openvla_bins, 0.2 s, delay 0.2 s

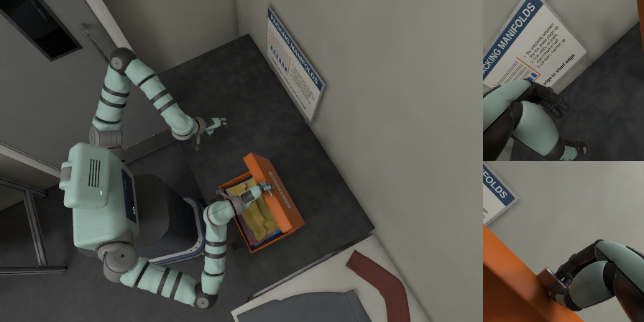R 91 96 1042, 68 -8 73, 58 -55 -60, 5, tips 13 31 104, 18 49 105, 3 49 105. L -91 -123 1215, 19 25 95, -81 59 0, 44, tips 12 -11 104, 18 -68 105, 3 -68 105. Base. Camera 1319, -7 -33 -94

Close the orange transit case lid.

116 136 132 134 141 123 22 128 128 128 128 129 129 128 128 128 128 128 128 128 128 128 138 128 128 128 128 128 128 128 128 128 128 128 128
